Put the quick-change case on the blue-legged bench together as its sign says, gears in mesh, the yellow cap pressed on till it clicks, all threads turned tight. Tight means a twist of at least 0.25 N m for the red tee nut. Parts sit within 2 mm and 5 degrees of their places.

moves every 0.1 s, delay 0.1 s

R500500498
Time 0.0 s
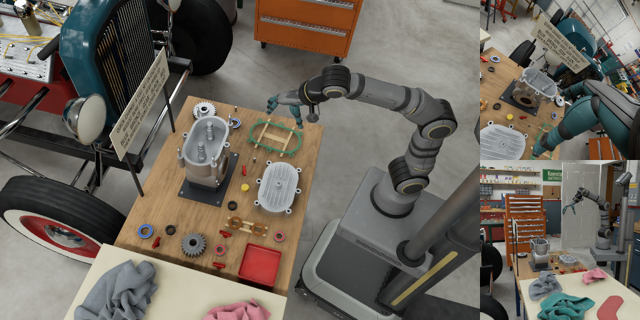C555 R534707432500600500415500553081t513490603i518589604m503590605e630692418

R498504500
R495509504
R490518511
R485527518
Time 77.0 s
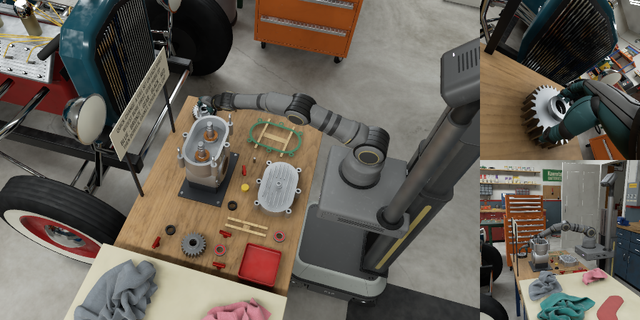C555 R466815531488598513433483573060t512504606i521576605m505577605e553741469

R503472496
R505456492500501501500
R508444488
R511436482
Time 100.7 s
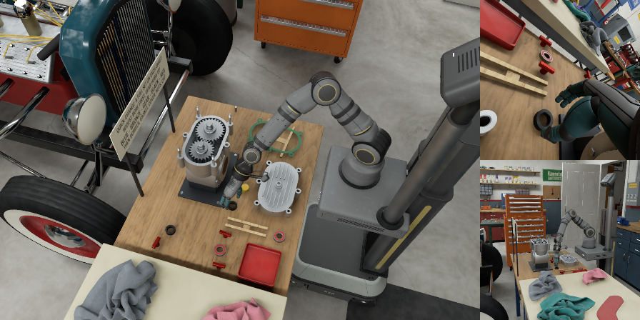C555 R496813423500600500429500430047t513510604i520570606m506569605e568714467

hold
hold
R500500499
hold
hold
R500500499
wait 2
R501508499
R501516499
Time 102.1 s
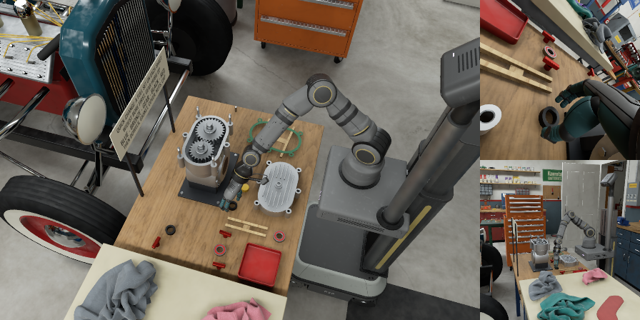C555 R496818423501600500429500430047t513510604i520570606m506569605e565718468

Rt500505500i500495500m500495500
Rt500504500i500495500m500495500
Rt500504500i500494500m500495500
Rt500504500i500494500m500495500
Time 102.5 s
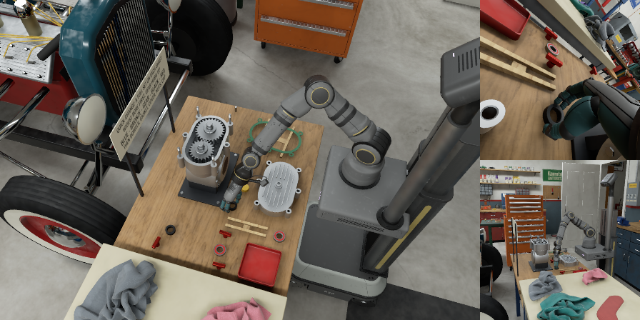C555 R496820423501600500429500430034t513516605i520563606m506562605e564719468

Rt500499500i500494500m499500500
Rt500502500i500498500m500499500
Rt500509499i500496499m500496499
R500499499t501517497i499494498m500493498
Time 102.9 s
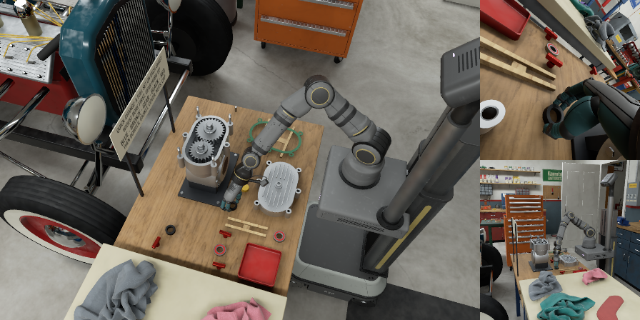C555 R496820423501600500429500430033t513515605i520559606m505561605e564719468

R500494499t501513497i500495498m500495498
R501486499t501513497i499493498m500493498
R502472500
R503460501500501501500i499493499
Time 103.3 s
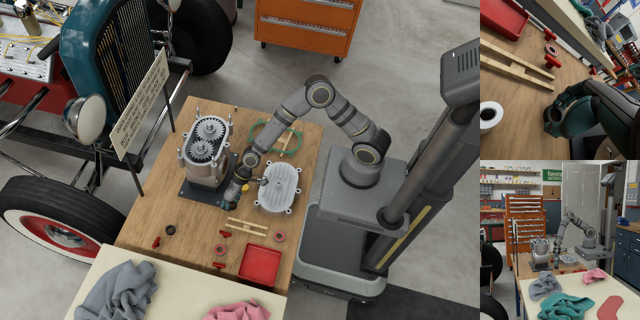C555 R496819423501600500429501430030t513518604i520559605m505560605e565718468

R505448503500502500500
R508440505500503500500t501514497
R510436509500505500500t502515497i499492499m499492498
R511435512500506500500t502517496i499492498
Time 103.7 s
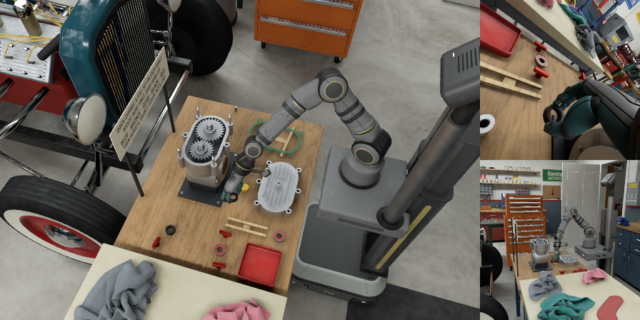C555 R498803424500600500427500431029t513517604i520559605m506560605e574709466

R509436516500508500500t502518496i499491498m500491497
R506436519500509500500
R502438523500511500500
R498440528500512500500
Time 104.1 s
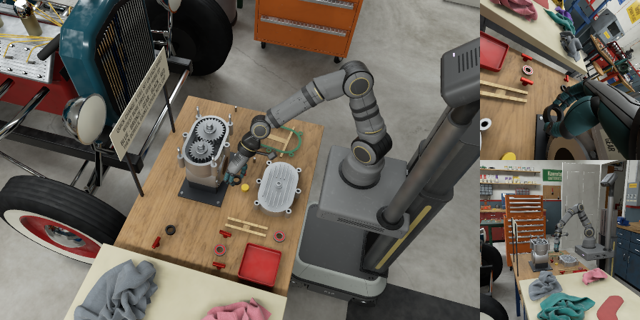C555 R500781430500600500422500438029t513517605i520559606m506559605e589698460

R491444533500514500500
R485449538500515500500
R477457543500517500500
R471464546501519500500
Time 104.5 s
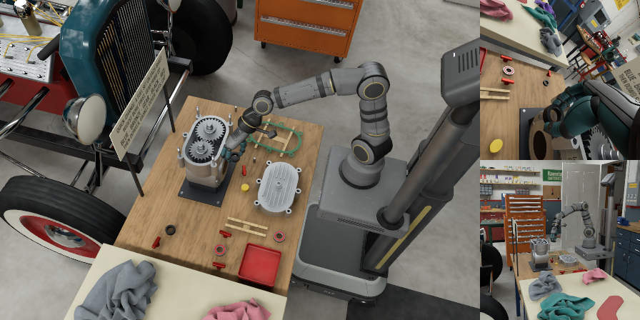C555 R498761440500600500413499450029t513517605i520559606m506559605e596695455

R466474548501521500500
R463481548501522500500
R463490543500521500500
R467498537500519500500
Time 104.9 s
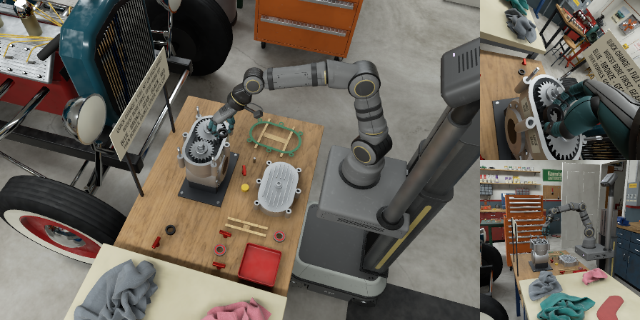C555 R487751456500600500404500472029t513517605i520559606m506559605e590698459

R475504526501514501500
R484507516501510501500
R492506507
hold
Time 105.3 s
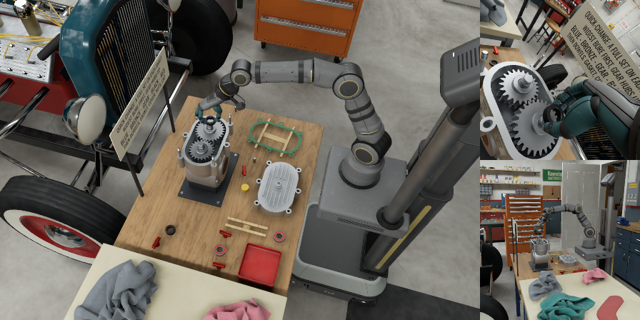C555 R477751467500600500401500490029t513517605i520559606m506559605e582702462

Rt502516496i499493498m499493498
Rt502513497i499494498m499494498
hold
Ri499494499
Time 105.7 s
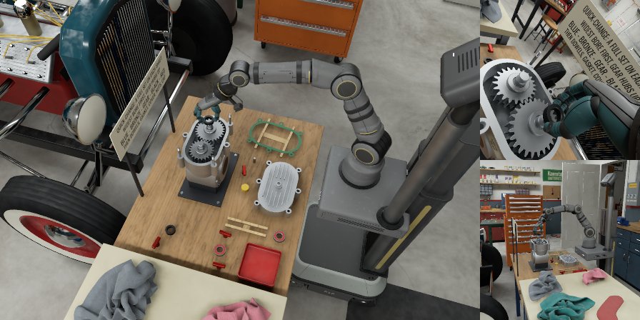C555 R476752468500600500400500492029t513517605i520559605m505559605e581703462

R501501499
R502504499501501500500
R502507499
R502510499
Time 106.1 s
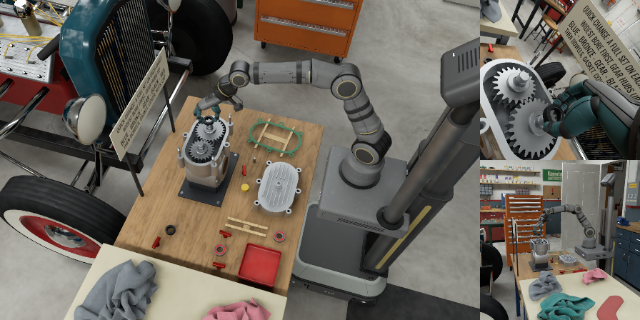C555 R476752468500600500400500492029t514517604i520559606m505559605e581703462

R502513498
R502515499
R501516498
R501516498
